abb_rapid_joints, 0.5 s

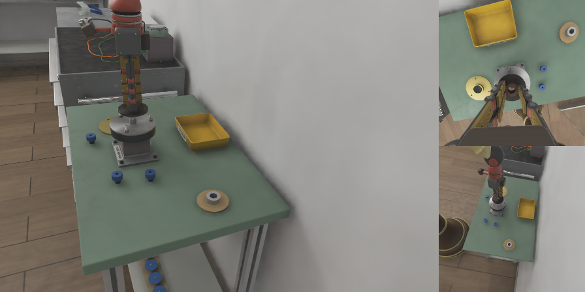R joints -22 30 31 76 0 43 20, 632 246 157, 0 0 -100, 4 -100 0, 30. Torso joints 411. Camera 662 -508 507, 22 81 -54, 97 -21 9
MoveAbsJ [-22.1,29.8,30.8,75.8,0.2,43.0,19.9], vmax, fine, tool0;
g_MoveTo 29.9;
Set_torso [410.7];

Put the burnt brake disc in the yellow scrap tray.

MoveAbsJ [-21.9,45.4,21.2,57.0,0.2,56.2,19.8], vmax, fine, tool0;
g_MoveTo 0.0;
